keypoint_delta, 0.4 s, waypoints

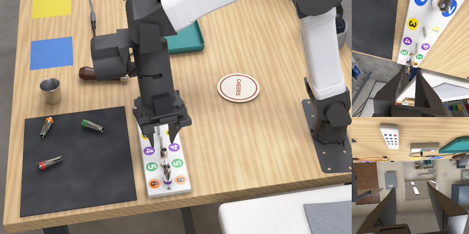R 56 654 1334, -92 32 -22, 28 14 -95, 75. L -46 720 640, 11 91 -39, 97 0 26, 33. Camera 794, -2 72 69, 100 3 0

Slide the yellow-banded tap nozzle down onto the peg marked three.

L507544492496501499496499499
